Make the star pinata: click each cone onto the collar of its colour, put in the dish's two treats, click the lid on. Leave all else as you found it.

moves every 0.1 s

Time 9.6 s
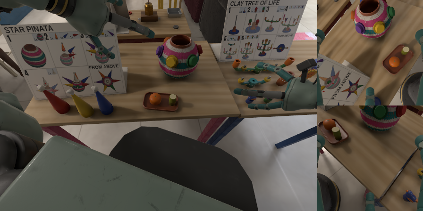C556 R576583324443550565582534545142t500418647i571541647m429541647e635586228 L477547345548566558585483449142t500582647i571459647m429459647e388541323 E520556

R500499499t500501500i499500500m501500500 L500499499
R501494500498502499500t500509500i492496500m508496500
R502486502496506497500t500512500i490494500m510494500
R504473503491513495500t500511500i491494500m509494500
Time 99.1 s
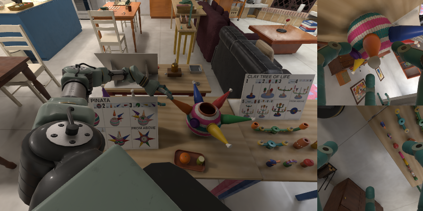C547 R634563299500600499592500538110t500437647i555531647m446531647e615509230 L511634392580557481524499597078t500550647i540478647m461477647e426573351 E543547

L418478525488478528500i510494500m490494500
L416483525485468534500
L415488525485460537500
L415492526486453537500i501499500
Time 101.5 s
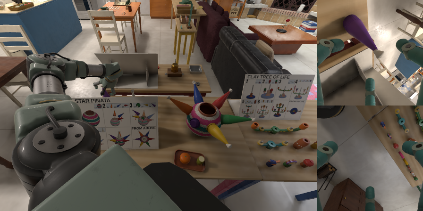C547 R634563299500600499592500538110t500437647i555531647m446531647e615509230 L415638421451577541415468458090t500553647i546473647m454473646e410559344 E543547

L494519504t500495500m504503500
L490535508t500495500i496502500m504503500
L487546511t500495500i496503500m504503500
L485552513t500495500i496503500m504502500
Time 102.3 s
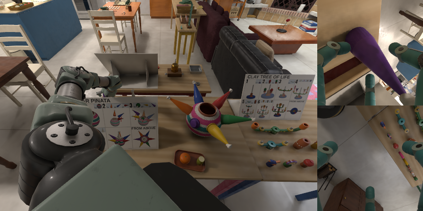C547 R634563298500600499592500538110t500437647i555531647m446531647e615509230 L408663428451577541415468458067t500541647i536479647m464479647e422573349 E543547

Lt500495500i496503500m504503500
Lt500495500i496503500m504503500
Lt500495500i495503500m504502500
Lt500495500i495502500m504502500
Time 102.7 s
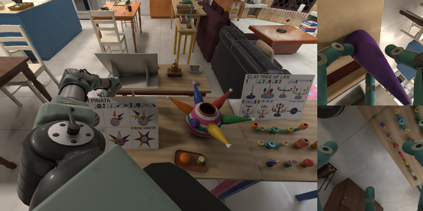C547 R634563298500600499592500538110t500437647i555531647m446531647e615509230 L407665428451577541415468458055t500534647i531482647m468482647e424576349 E543547

L501498498500499500500t500495500i495503500m504502500
Lt500495500i495503500m504502500
Lt500495500i495503500m504502500
Lt500495500i495503500m504502500
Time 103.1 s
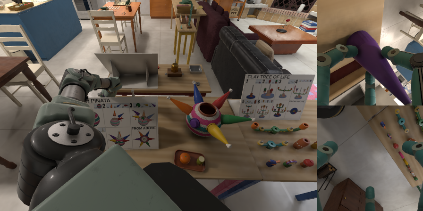C547 R634563299500600499592500538110t500437647i555531647m446531647e615509230 L408665428451577540415468458044t500529647i526485647m473484647e424576349 E543547

Lt500499500i495503500m504503500
Lt500495498i494504498m506504498
Lt500489495i487507494m513508494
Lt500484493i482510491m519510491
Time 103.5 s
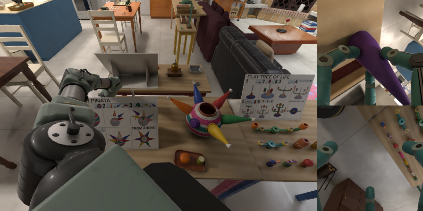C547 R634563299500600499592500538110t500437647i555531647m446531647e615509230 L408665428451577540415468458040t500527646i523487646m474485646e424576349 E543547

Lt500485494i484509492m518510492
Li487508495
Li490506496m517512493
hold
hold
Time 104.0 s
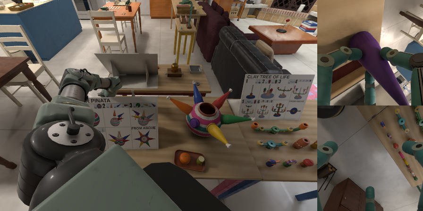C547 R634563299500600499592500538110t500437647i555531647m446531647e615509231 L408664428451577540415468458037t500527646i520488645m475485646e424576350 E543547

L499489499
L499477499m516513492
L499461498500502500500
L500448494500505500500i496503499m514516492
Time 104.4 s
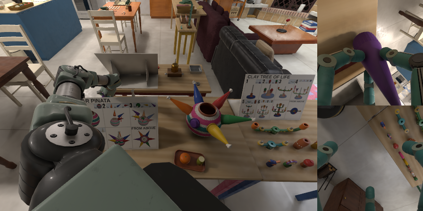C547 R634563299500600499592500538110t500437647i555531647m446531647e615509230 L408658428451577541415468458033t500526646i516491643m476484646e421572349 E543547

L502437485499515501500
L505430476498526502500i497502499m513517491
L508424465498539505500
L510421458498548508500m513518491e430456439
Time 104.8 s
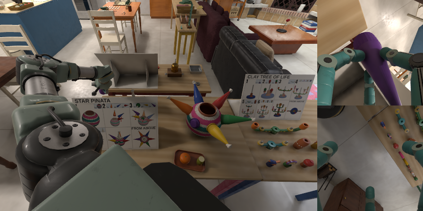C547 R634563298500600499592500538110t500437647i555531647m446531647e615509230 L409638422461577551408465483032t500526646i516491643m476484646e405558340 E543547

L515419454499554514500i498501499m512518492e436461433
L520419453499557520500e447468434
L527422456498558528500i499500500m512518492e461469443
L533426459496556535500
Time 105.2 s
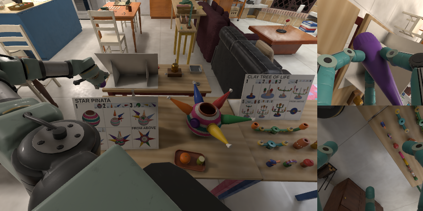C547 R634563299500600500592500538110t500437647i555531647m446531647e616509231 L416614409481572566423447535033t500526646i515491643m475485646e387547321 E543547

L538434464493554541500i501500501m512518492
L543438469491552545500
L546444473489550547500
L550450475487548547500
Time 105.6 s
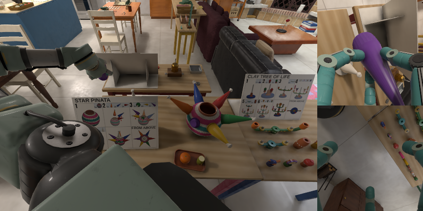C547 R634563299500600499592500538110t500437647i555531647m446531647e615509231 L428595400485570569481429568033t500526646i516491644m475485646e385537315 E543547

L555454475485547545500
L561459476482547541500
L568466476481546531500e526510540
L574473477479544520500t499486494i501500500e529529546
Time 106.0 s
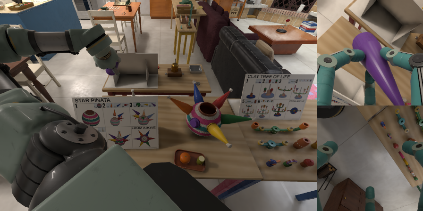C547 R634563299500600499592500538110t500437647i555531647m446531647e615509231 L447584393487576563543447573033t500526646i516491644m475485646e391533323 E543547

L579482478479541505500
L583491479478538492500
L585500480478533480500
L586508480478529471500
